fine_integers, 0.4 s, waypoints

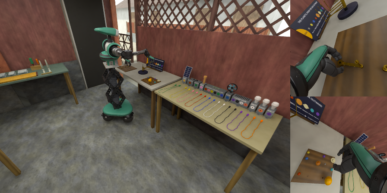R 500 -315 1071, 0 0 -100, 100 2 0, 20, tips 15 22 125, 15 72 125, 6 43 74, -10 40 66, -21 39 60. L 388 472 827, 1 -6 -100, -72 69 -5, 28, tips 15 -25 124, 24 -68 126, 7 -69 126, -10 -40 66, -22 -39 60. Base. Camera -320 -1976 1659, 34 78 -53, 92 -40 -1
50026,-31540,107135,-21978,-22441,77,2002,1484,2249,12451,1515,7177,12522,638,4325,7414,-979,4039,6580,-2150,3915,5975,38804,47172,82675,12291,-28731,951,2843,1451,-2522,12439,2394,-6825,12560,672,-6905,12561,-1006,-3997,6604,-2165,-3869,5955,0,0,0

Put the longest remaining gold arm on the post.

50007,-31585,107136,-21979,-22438,73,2011,1500,2299,12454,1511,7220,12554,633,4334,7463,-985,4056,6546,-2096,3918,5921,38792,47164,82276,12310,-28752,908,2453,1462,-2811,12438,2394,-6425,12560,672,-6505,12561,-1015,-4064,6538,-2118,-3922,5918,7,9,0
